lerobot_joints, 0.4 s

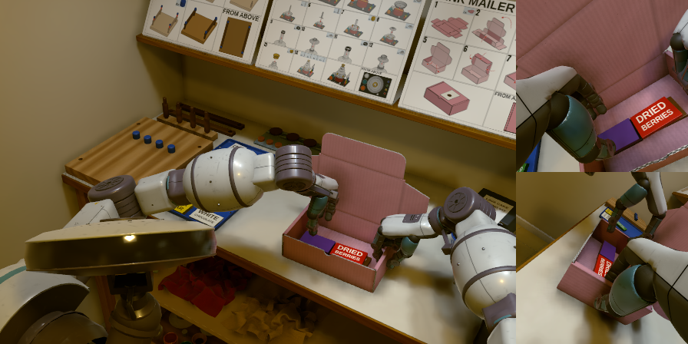R joints 115 46 -75 79 121 -73 -63, 820 -178 868, 0 15 -99, -2 99 15, 0, tips 21 51 153, 24 77 154, 9 56 78. L joints 111 28 -65 103 45 -96 64, 813 9 913, 0 0 -100, -100 -3 0, 48, tips 21 -24 153, 30 -92 155, 6 -92 154. Torso joints 282. Base. Camera -223 -468 1852, 69 44 -57, 54 -84 0
{"right_j1.pos": 115.2, "right_j2.pos": 45.7, "right_j3.pos": -74.8, "right_j4.pos": 79.4, "right_j5.pos": 121.1, "right_j6.pos": -72.6, "right_j7.pos": -63.1, "right_grip.pos": 0, "right_thumb_x.pos": 20.9, "right_thumb_y.pos": 51.1, "right_thumb_z.pos": 153.5, "right_index_x.pos": 23.6, "right_index_y.pos": 76.5, "right_index_z.pos": 154.1, "right_middle_x.pos": 9.2, "right_middle_y.pos": 55.9, "right_middle_z.pos": 78.2, "left_j1.pos": 110.8, "left_j2.pos": 28.0, "left_j3.pos": -64.8, "left_j4.pos": 103.3, "left_j5.pos": 45.2, "left_j6.pos": -95.9, "left_j7.pos": 63.9, "left_grip.pos": 40, "left_thumb_x.pos": 21.5, "left_thumb_y.pos": -23.7, "left_thumb_z.pos": 153.4, "left_index_x.pos": 30.1, "left_index_y.pos": -92.2, "left_index_z.pos": 155.0, "left_middle_x.pos": 5.5, "left_middle_y.pos": -92.2, "left_middle_z.pos": 154.4, "t1.pos": 282.0, "forward.pos": 0.0, "left.pos": 0.0, "turn_left.pos": 0.0}

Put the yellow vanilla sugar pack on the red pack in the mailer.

{"right_j1.pos": 115.1, "right_j2.pos": 45.7, "right_j3.pos": -74.8, "right_j4.pos": 79.4, "right_j5.pos": 121.1, "right_j6.pos": -72.6, "right_j7.pos": -63.2, "right_grip.pos": 0, "right_thumb_x.pos": 21.5, "right_thumb_y.pos": 58.1, "right_thumb_z.pos": 151.4, "right_index_x.pos": 24.7, "right_index_y.pos": 68.6, "right_index_z.pos": 151.9, "right_middle_x.pos": 9.2, "right_middle_y.pos": 55.9, "right_middle_z.pos": 78.2, "left_j1.pos": 111.8, "left_j2.pos": 34.6, "left_j3.pos": -61.4, "left_j4.pos": 106.0, "left_j5.pos": 49.5, "left_j6.pos": -95.8, "left_j7.pos": 59.5, "left_grip.pos": 49, "left_thumb_x.pos": 21.3, "left_thumb_y.pos": -18.6, "left_thumb_z.pos": 153.4, "left_index_x.pos": 30.1, "left_index_y.pos": -97.7, "left_index_z.pos": 155.0, "left_middle_x.pos": 5.5, "left_middle_y.pos": -97.7, "left_middle_z.pos": 154.3, "t1.pos": 281.7, "forward.pos": -0.1, "left.pos": 0.0, "turn_left.pos": 0.0}
